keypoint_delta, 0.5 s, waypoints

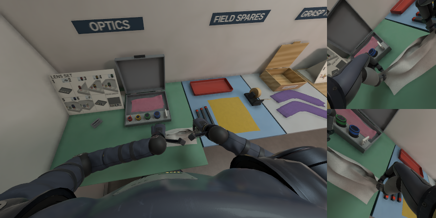R 189 626 254, 0 100 0, -18 0 98, 0, tips 15 35 125, 17 50 125, 6 45 63, -10 43 56, -22 42 51. L -9 626 222, 0 100 1, 1 1 -100, 0, tips 15 -37 124, 16 -53 125, 7 -45 63, -10 -42 56, -22 -42 51. Base. Head -9 57. Camera 1508, 0 84 55, 100 0 0

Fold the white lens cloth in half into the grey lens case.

R500496501t501512496i502489495m500500500r500500500l501499500 L500496501500500495500500504t501491497i502508497r500500500l501501500 B500500500
